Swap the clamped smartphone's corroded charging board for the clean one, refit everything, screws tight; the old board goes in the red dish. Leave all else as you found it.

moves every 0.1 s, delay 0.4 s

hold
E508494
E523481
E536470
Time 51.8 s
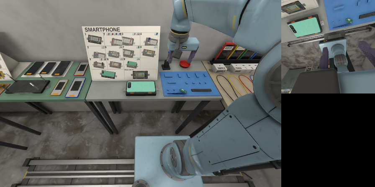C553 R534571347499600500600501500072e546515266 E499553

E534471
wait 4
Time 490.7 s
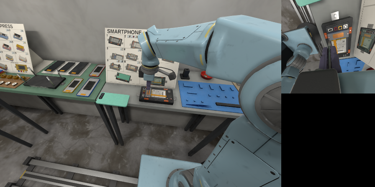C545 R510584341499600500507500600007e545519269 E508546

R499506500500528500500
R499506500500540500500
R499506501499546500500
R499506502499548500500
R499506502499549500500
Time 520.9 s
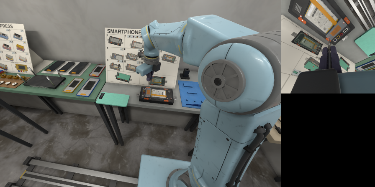C545 R513584358499600499423499436007e539522282 E508546

hold
R500502501499479500500
R500503502499457500500
R500502502499450500500
R499501501499449500500
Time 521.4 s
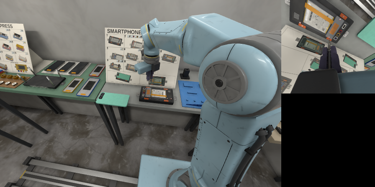C545 R513583358500600500416500446007e539522281 E508546

R498500500500450500500
R498500500500450500500
R499500500500450500500
R499500501499450500500
R498500498500449499500
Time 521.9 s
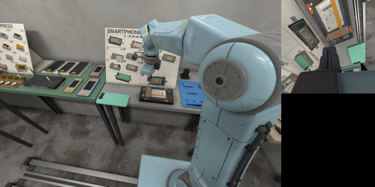C545 R513584359500600500471500404007e539522283 E508546

R498500499500450499500
R499500498500449500500
R499500499499449500500
R499500499499449500500
R500500499500450500500
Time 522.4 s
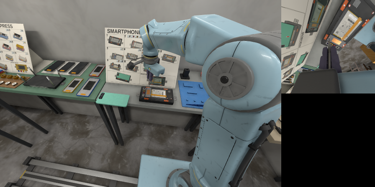C545 R512584358501600501562500422007e541522283 E508546

R500500498500450500500
R500499498500450500500
R500500500499452500500
R501500499500452500500
R501500499500451500500
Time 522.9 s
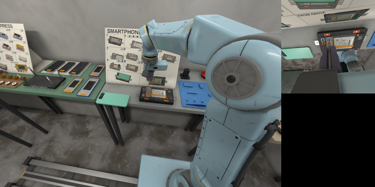C545 R512584358500600501600500506007e543522283 E508546

R502500498500451500500
R501500499500452500500
R501500499500451500500
R501500500499452500500
R502500500499451500500
